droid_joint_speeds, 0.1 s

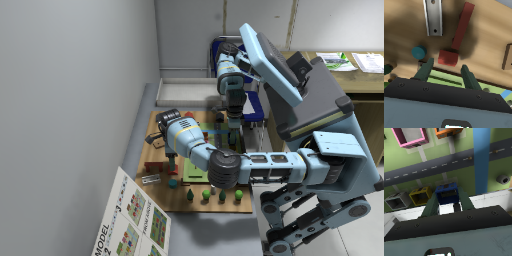R joints 139 33 -100 134 -80 80 -80, 340 -102 69, 0 0 -100, 0 -100 0, 45. L joints 127 14 -92 72 94 -91 63, 594 62 70, 0 0 -100, 9 -100 0, 66. Torso joints 333. Base. Camera 473 1008 952, 3 -80 -60, -100 -3 -1

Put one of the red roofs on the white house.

[-0.01, -0.03, -0.01, 0.00, -0.02, 0.00, 0.02, 0.63, 0.00, 0.01, 0.00, 0.01, 0.00, 0.00, 0.00, 0.40, 0.000, 0.000, 0.000, 0.00]
